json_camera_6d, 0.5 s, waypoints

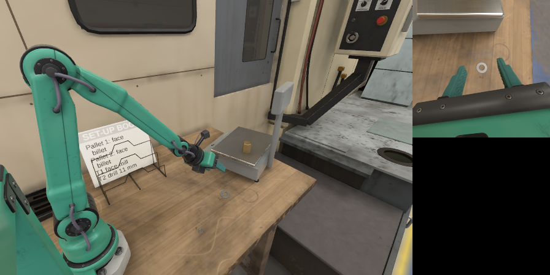R 35 118 738, 55 43 72, 79 -1 -61, 59. Camera 613, 0 -87 -49
{"arm": {"position": [0.035, 0.118, 0.738], "rotation": [0.248, -0.905, 0.346, 0.795, -0.014, -0.607], "gripper": 0.059}}

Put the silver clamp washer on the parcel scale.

{"arm": {"position": [0.078, 0.219, 0.806], "rotation": [0.589, -0.808, 0.019, 0.572, 0.401, -0.716], "gripper": 0.059}}
